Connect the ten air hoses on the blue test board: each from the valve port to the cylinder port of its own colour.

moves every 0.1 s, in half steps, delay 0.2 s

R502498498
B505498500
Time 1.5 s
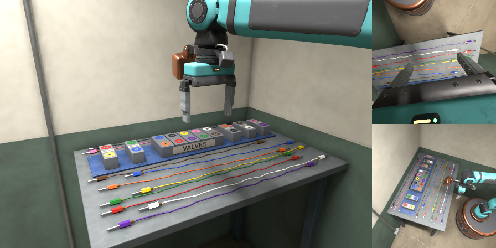C519 R513546392500600500414500449110

B517493500
B533486500
B544481500
B546480500
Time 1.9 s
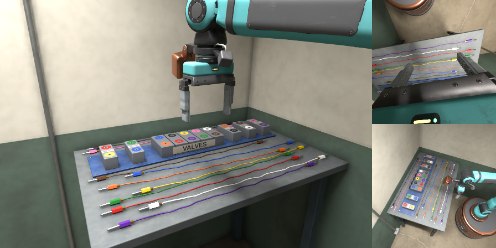C519 R513545396500600500414500449110

B539483500
B524490500
hold
hold
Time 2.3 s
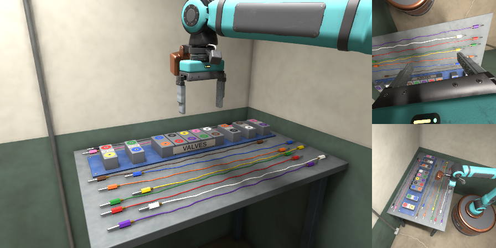C519 R511546414500600500414500449110

hold
hold
R501500504
hold
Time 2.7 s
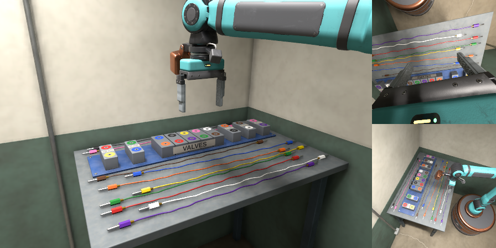C519 R510545415500600500414500449110

hold
hold
R507502513502504500460
R511508530503510497460
R522518563507522494460
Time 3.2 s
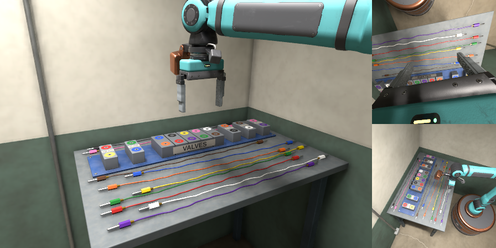C519 R510545415500600500414500449110

R529528592512532491460
R540538622516540488460
R546542641518546488460
R551546653520550487460
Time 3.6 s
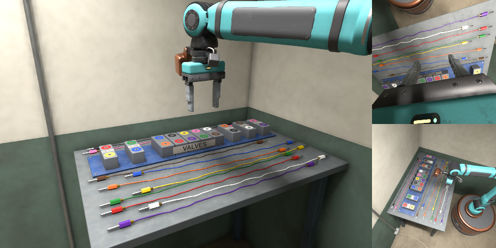C519 R513548424503600503409504458070

R554546658521552485477
R554548658523550485500
R554548658523550485500
R552548658526550486500
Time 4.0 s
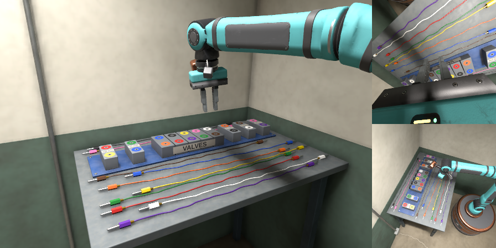C519 R521556449512599511402514487024

R552546658526550486500
R552546658528548488500
R552546658528546488500
R552546656528546488500
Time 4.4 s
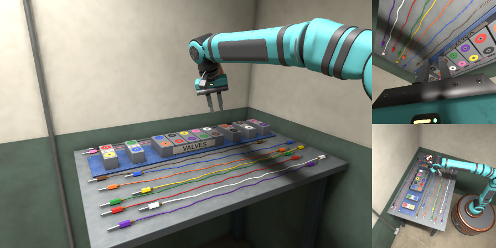C519 R530565477525595518404521518024

R552548656528546488500
R552548656528544488500
R552546656530542489500
R552546656530542489500
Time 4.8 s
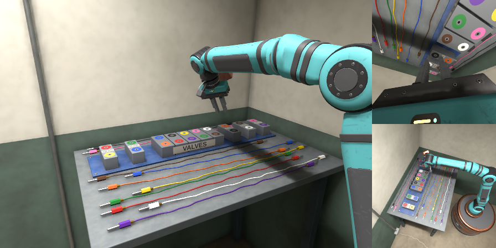C519 R538573504537590524415523547024

R550546657532540489500
R549550653532540489500
R546554648532538489500
R542560630532536489500
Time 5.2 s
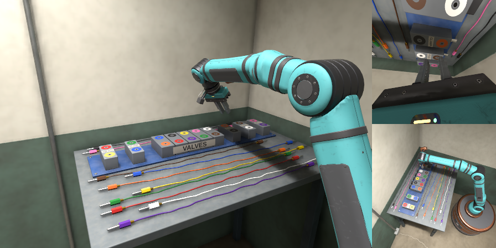C519 R547582531549583527431517571024

R536564613530532487500
R527564584524526488500
R519556559521520491500
R511542532513512495500
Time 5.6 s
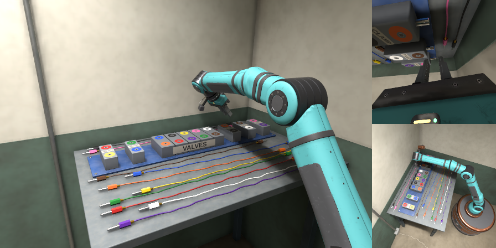C519 R554592554560574530449507586024

R505524515509506496500
hold
R500502500
hold
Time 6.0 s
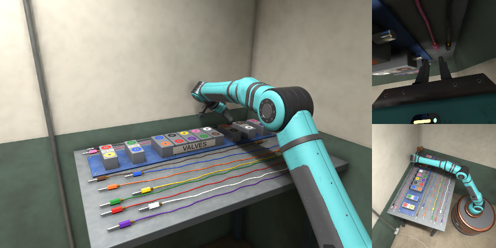C519 R557601563566569530458501591024

hold
R500496498
hold
R499492496
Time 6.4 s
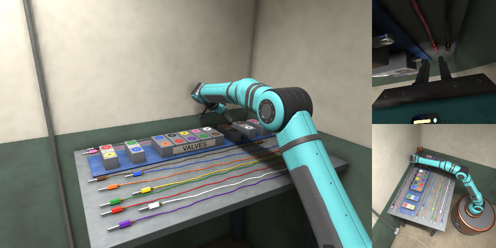C519 R557602563567568530458500591024

hold
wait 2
R502502500
R505510503500498500500
R506520509500494500500
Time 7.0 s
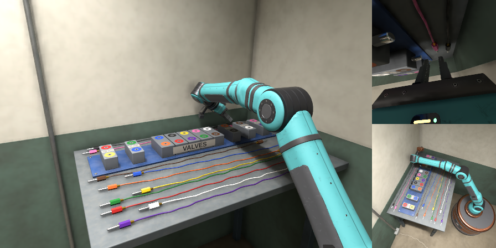C519 R557601563567568530458500591024

R507528513
R505532511502494500500
R504534507502494500500
R503528503
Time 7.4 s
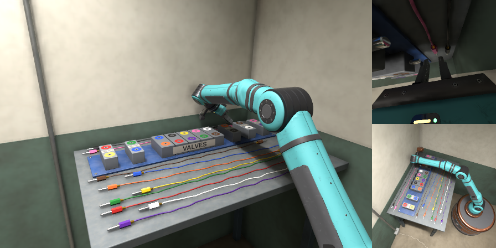C519 R558604564566568532456500590024

R502520502
R500512500
hold
R500500498
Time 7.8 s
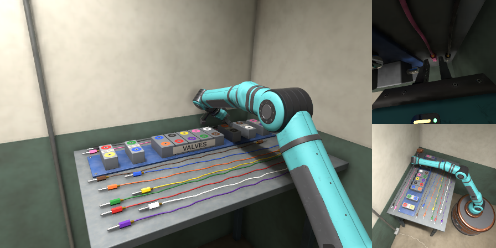C519 R558610566565568534454500589024

hold
R500498498500500500476
hold
hold
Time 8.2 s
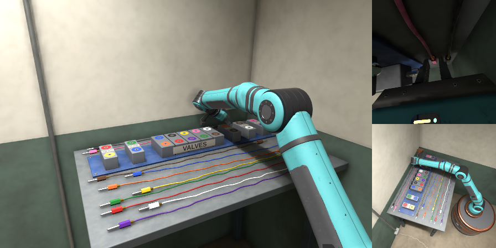C519 R558611566565568534454500589024

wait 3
R501488494498502502500
R500478490497504507500
R502456483495510513500
R501436479492516520500
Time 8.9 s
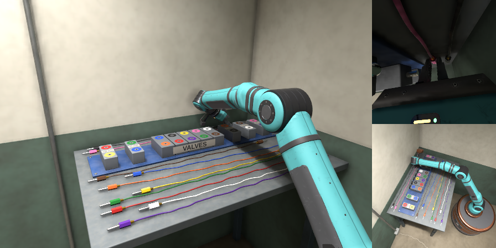C519 R558611566565568534454500589014

R500418471488522527500
R495410468487524532500
R490410465487526534500
R482412465489526535500
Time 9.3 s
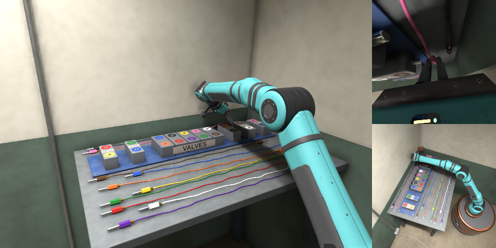C519 R559602563560576526461499592014

R475420463490528537500
R470428460490528537500
R466438457492528539500
R459448454494528538500
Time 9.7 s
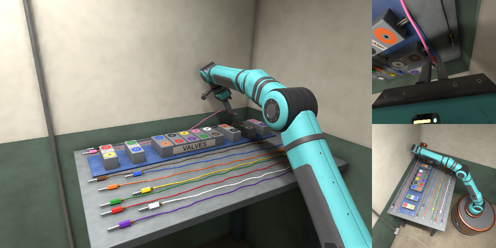C519 R556587557545588512476499597014

R450456450496528538500
R445462447497528540500
R443466445499528539500
R445470445501528539500
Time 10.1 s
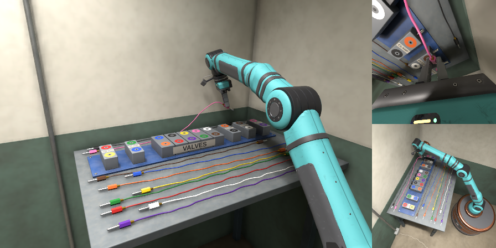C519 R549578550525597502493499600014

R445474445503528538500
R443476447505528540500
R445478447507528539500
R445482449509528539500
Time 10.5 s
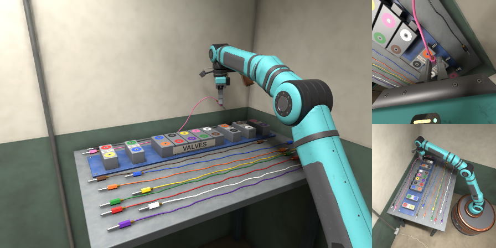C519 R540573541503600500510500600014

R448486450510528537500
R448488452510528537500
R451492454512528536500
R451492454515528538500
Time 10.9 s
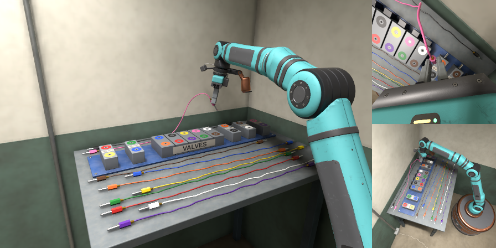C519 R530570533480598505526500596014

R451496454517528537500
R451496456518528535500
R451500458520528532500
R454504459519526531500
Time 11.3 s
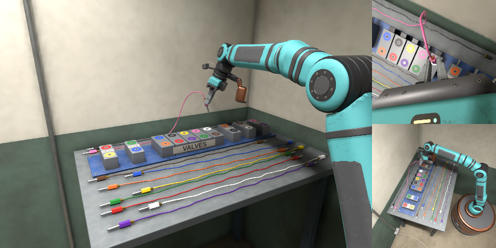C519 R522569525461590518542500591014

R461520462519524529500
R468536468515520523500
R479554478512512516500
R487560487506506509500
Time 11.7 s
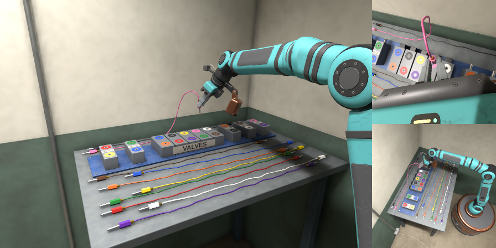C519 R514571518449579534556500583014

R496554493503502503500
R499538496
R502518498
R502506498
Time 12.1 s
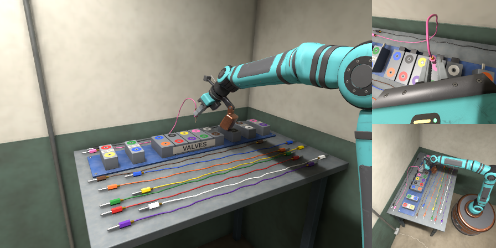C519 R511579516446573541561501579014

hold
hold
hold
R500504498
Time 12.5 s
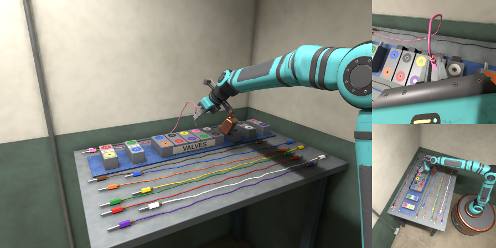C519 R511583516446573541561500579014

R502512498
R501522496
R503528495
R501524496
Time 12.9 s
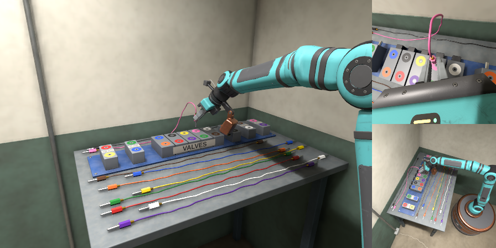C519 R511585516446573541561500579014

R502520498
R502516498
R502514498
R500510498
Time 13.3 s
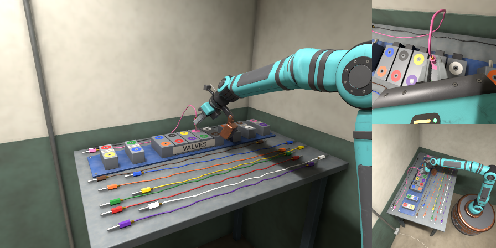C519 R511589515446573541561500579014

R500506498
R500502498
hold
hold
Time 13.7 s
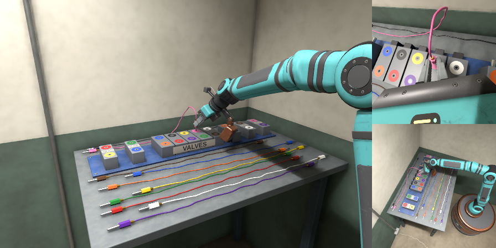C519 R511591515446573541561500579014

R500506498
R500512498
R500522498
R500530498
R500540500497500497500
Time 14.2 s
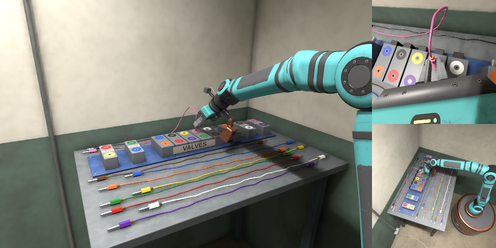C519 R511592515445572542561500579014

R498538500497500495500
R498544500494500493500
R498550500
R498552500492500492500
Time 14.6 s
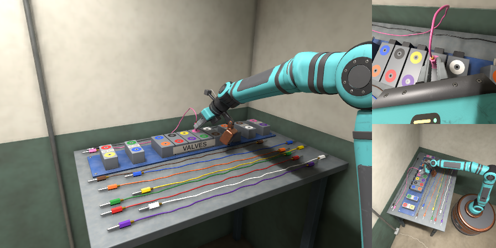C519 R511594515445572543561500579014

R498540500
R498534498
hold
R498534498
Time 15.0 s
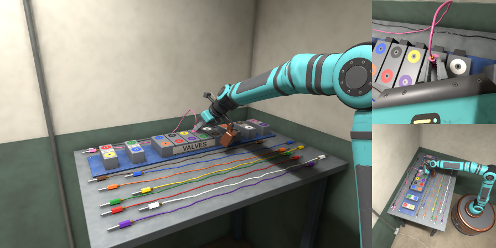C519 R511597515446573542561500579014

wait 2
R500514498495500497500
R500498498498500498500
R500494498
R500494498500500498510
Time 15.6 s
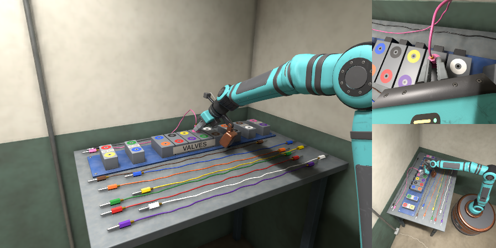C519 R511597515446573542561500579014

R500494498500500500500
hold
hold
R503494495
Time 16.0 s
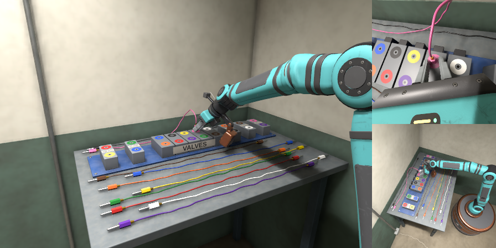C519 R511597515446573542561500579024

R505482495
R508464492
R515436486
R520414481500498500500
R521400475502494498500
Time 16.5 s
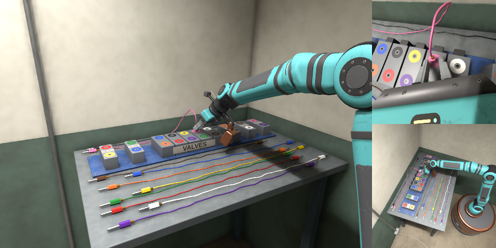C519 R512595515446573542561500579024

R514400472505488493500
R497424468510476488500
R478450464516462482500
R453480457526444478500
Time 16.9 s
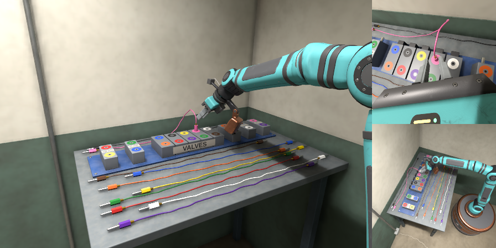C519 R515580511446574541559499581024

R436498453535428474500
R419510449547412471500
R404514448555400469500
R394516450559392472500
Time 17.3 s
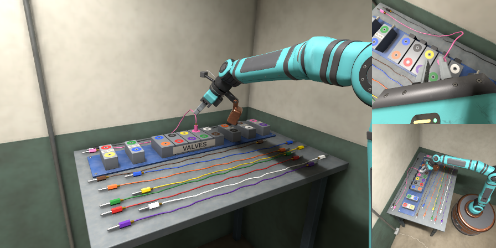C519 R511574506445575536538485591024

R387514452562390476500
R384514457565388479500
R380514459566388483500
R377514464569386487500
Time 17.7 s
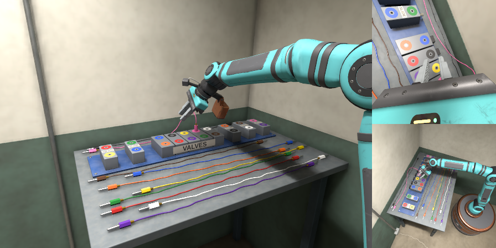C519 R492577497439576524470450581024

R376514467568386491500
R375514471569386495500
R373514473569388499500
R370514478570388503500
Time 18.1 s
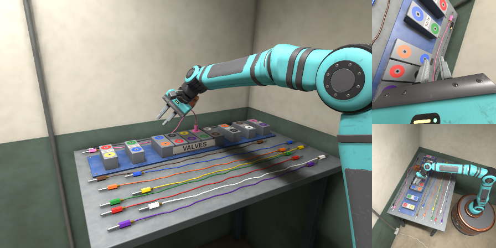C519 R471580490435575511428434520024

R368514480571388507500
R367514485570390509500
R366514487569390513500
R369514493567396516500
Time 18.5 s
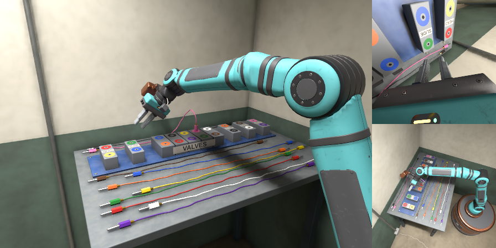C519 R448583486433574496439442445024

R372514498564400518500
R384514504558410522500
R397516507548422524500
R412526510538438522500
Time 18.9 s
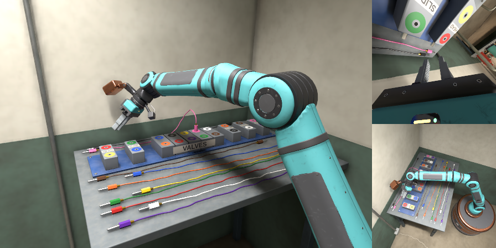C519 R425586484434573484493472404024

R424538509527452521500
R439548510516468515500
R455552510508482510500
R471542507504492507500
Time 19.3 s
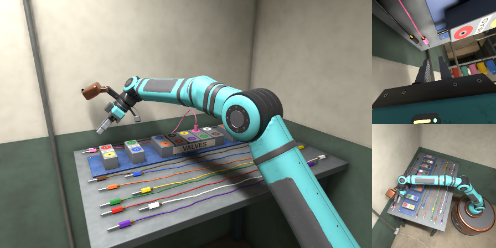C519 R408591486434570474535499406024

R484526504
R494512501
hold
hold
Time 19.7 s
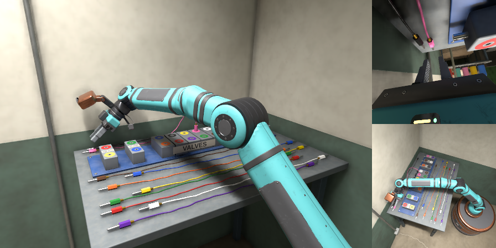C519 R402599487433568472543505410024

hold
R502496498
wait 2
R504498499
hold
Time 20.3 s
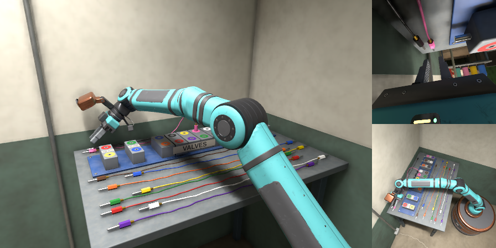C519 R401600487432568471543505410024

hold
hold
R502500500499500496500
R500508498501500494500
R495520495499500488500
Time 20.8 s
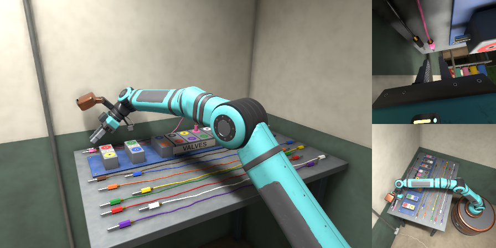C519 R401600487432568472543505410024

R492528494501500485500
R492534494501500485500
R495536497501500487500
R500530498
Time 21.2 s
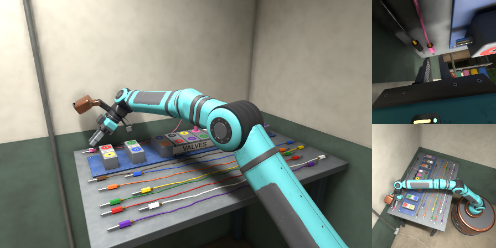C519 R400604486437573471543502410024

R502522498499500496500
R502512498
R502506498
hold
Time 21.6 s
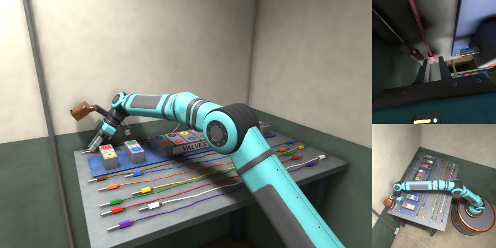C519 R399609486441575471543500410024

hold
R508498498
R512500497
R515502495
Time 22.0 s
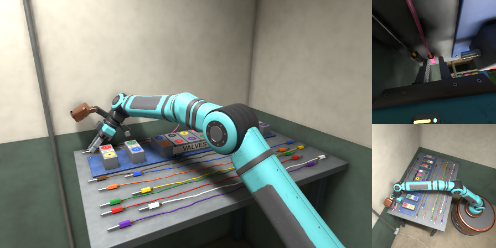C519 R399610486441575471543500410024

R515502495
R511502495
hold
R504500499
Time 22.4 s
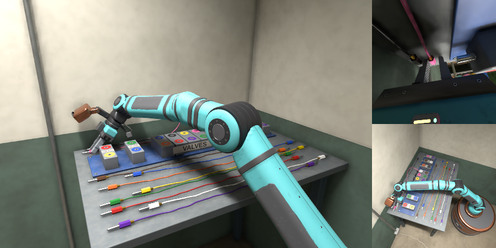C519 R401611485441575471543500410024

hold
R502498500500500500476
hold
hold
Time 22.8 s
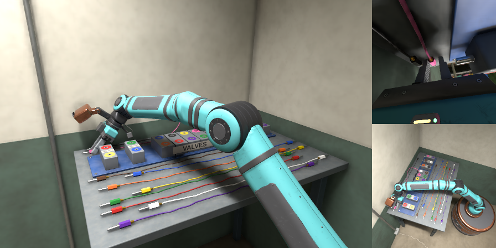C519 R402612485441575471543500410024

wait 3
R508488498502498498500
R514478497503496493500
R526456496508490488500
R540438497510486481500
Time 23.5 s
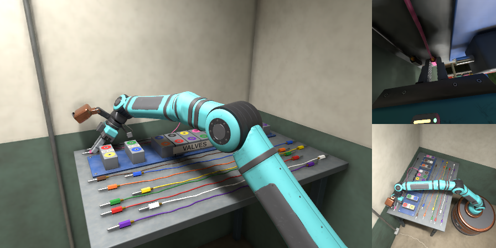C519 R402611485442576471544500410014

R562426504513480477500
R586424516515478474500
R607432529517478474500
R621438538517480476500
